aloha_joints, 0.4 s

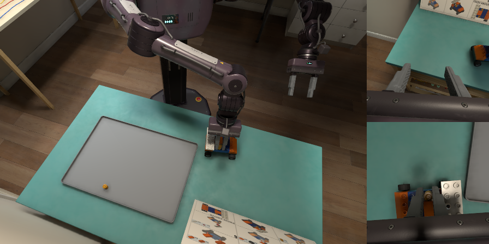R joints 97 -13 -115 55 -70 0 -1, 591 73 80, 33 -11 -94, -32 -95 -1, 14. L joints 105 107 -105 122 -42 -1 -95, 492 394 202, 73 -24 -64, -31 -95 1, 60. Torso joints 680. Base. Camera 883 -130 807, -50 10 -86, 20 98 0
[1.831, 1.870, -1.830, 2.132, -0.727, -0.009, -1.650, 0.54, 1.688, -0.234, -2.008, 0.964, -1.230, -0.005, -0.013, 0.13, 0.680, 0.000, 0.000, 0.000]

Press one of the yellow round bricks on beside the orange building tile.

[1.831, 1.863, -1.831, 2.126, -0.727, -0.009, -1.648, 0.54, 1.671, -0.241, -2.018, 0.946, -1.221, -0.003, -0.021, 0.07, 0.679, 0.000, 0.000, 0.000]
